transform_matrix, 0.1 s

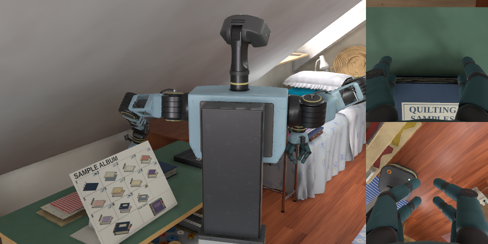R 469 -210 143, 0 0 -100, 42 -91 0, 20, tips 19 -18 131, 19 18 131, -19 18 131, -19 -18 131. L 503 585 51, 13 28 -95, 90 -43 0, 112, tips 19 66 131, 19 -66 131, -19 -66 131, -19 66 131. Base. Camera -1304 -157 850, 93 24 -29, 25 -97 -3
right matrix: 0.908 0.419 0.001 0.469 0.419 -0.908 0.000 -0.210 0.001 0.001 -1.000 0.143; gripper: 0.020; thumb: 0.019 -0.018 0.131; index: 0.019 0.018 0.131; middle: -0.019 0.018 0.131; ring: -0.019 -0.018 0.131
left matrix: 0.406 0.904 0.131 0.503 0.859 -0.427 0.283 0.585 0.312 -0.002 -0.950 0.051; gripper: 0.112; thumb: 0.019 0.066 0.131; index: 0.019 -0.066 0.131; middle: -0.019 -0.066 0.131; ring: -0.019 0.066 0.131
base: 0.000 0.000 0.000

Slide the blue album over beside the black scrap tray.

right matrix: 0.908 0.419 0.002 0.469 0.419 -0.908 0.000 -0.211 0.002 0.001 -1.000 0.143; thumb: 0.019 -0.018 0.130
left matrix: 0.406 0.905 0.130 0.493 0.860 -0.426 0.280 0.542 0.309 -0.002 -0.951 0.051; thumb: 0.019 0.065 0.131
